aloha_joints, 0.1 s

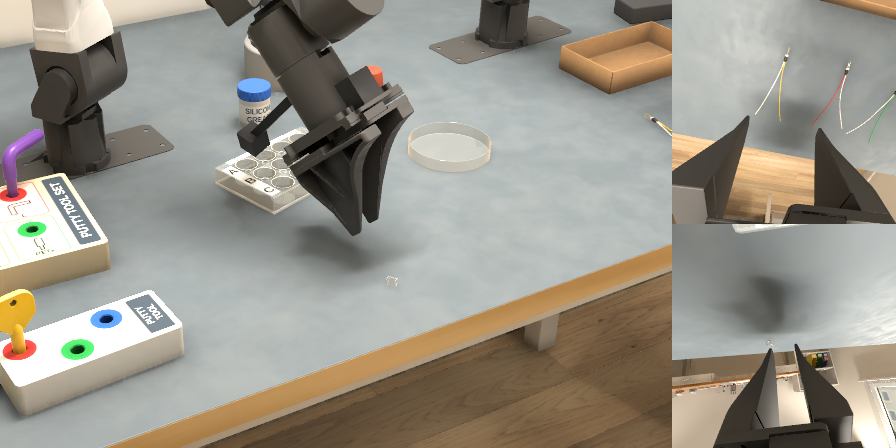R joints 27 -8 139 7 95 6, 365 -153 839, 63 23 -74, -33 94 1, 24. L joints 1 26 75 81 90 -1, 398 295 912, -3 -1 -100, 4 100 -1, 75. Camera 1064 -676 1386, -69 49 -54, 57 82 2
[0.015, 0.458, 1.301, 1.412, 1.563, -0.024, 1.00, 0.480, -0.133, 2.424, 0.123, 1.660, 0.113, 0.33]

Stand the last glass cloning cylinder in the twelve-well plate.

[0.015, 0.458, 1.301, 1.412, 1.563, -0.024, 1.00, 0.398, -0.066, 2.423, 0.004, 1.545, -0.023, 0.33]
